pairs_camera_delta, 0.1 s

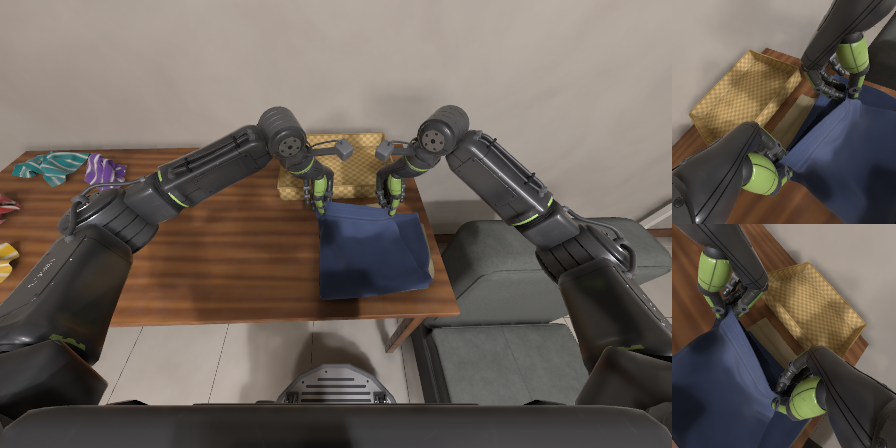R 124 -40 587, 0 84 54, -40 -49 77, 1, tips 13 30 126, 20 46 119, 5 45 113, -13 57 122, -28 49 109. L -29 -37 582, 5 84 54, -35 52 -78, 0, tips 13 -40 123, 22 -50 126, 3 -49 127, -13 -47 121, -28 -49 109. Base. Head 0 52. Camera 1352, 0 -61 -79

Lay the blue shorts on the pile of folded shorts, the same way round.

R: position x=+0 y=-3 z=+24 rotation rx=-2.6 ry=-0.1 rz=+0.0 grip=-1 thumb thumb_x=-1 thumb_y=+14 thumb_z=-3 index index_x=+0 index_y=-4 index_z=-2 middle middle_x=+1 middle_y=-5 middle_z=-3 ring ring_x=+0 ring_y=+0 ring_z=+0 little little_x=+0 little_y=+0 little_z=+0 | L: position x=-1 y=-3 z=+24 rotation rx=-2.5 ry=-0.2 rz=-0.2 thumb thumb_x=+9 thumb_y=-38 thumb_z=-23 index index_x=-5 index_y=+28 index_z=-15 middle middle_x=+3 middle_y=+15 middle_z=-9 ring ring_x=+0 ring_y=-1 ring_z=+0 little little_x=+0 little_y=-1 little_z=+0 | base forward=+0 left=+0 turn_left=+0.0 | head pan=+0.1 tilt=-0.1
